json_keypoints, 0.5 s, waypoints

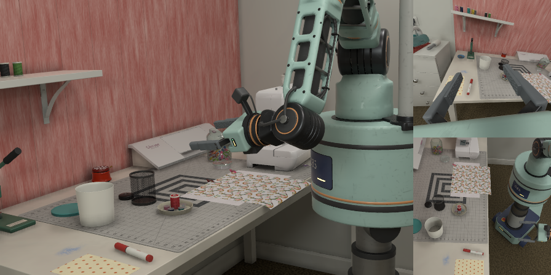R 506 233 317, 59 -79 -15, -72 -61 34, 80. Camera 711 1359 525, -17 -97 -18, -98 19 -5
{"arm": {"points": [434.3, 328.1, 335.2, 541.5, 263.6, 299.8, 469.8, 203.0, 334.3]}}

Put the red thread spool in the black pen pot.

{"arm": {"points": [433.8, 324.7, 261.9, 541.0, 260.5, 226.1, 469.3, 199.7, 260.2]}}
